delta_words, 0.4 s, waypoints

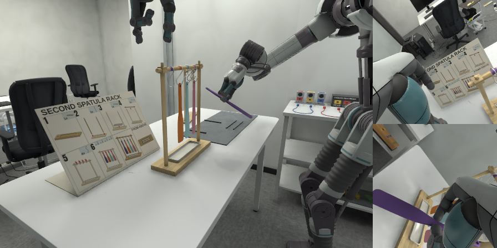R 162 190 923, -36 92 15, -54 -7 -84, 0, tips 24 43 133, 27 71 135, 9 56 79. L -90 -52 616, 0 100 0, 89 0 -46, 46, tips 21 -13 153, 22 -103 155, 8 -54 93. Base. Camera 420, 0 30 95, 100 1 0

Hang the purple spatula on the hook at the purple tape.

R left 27 up 25 near 93 tipaway 1 ccw 1 tipleft 3t502507498i502492496m500500501 L right 0 tipaway 0 open 1t500500500i500500500m500499499 B500500500
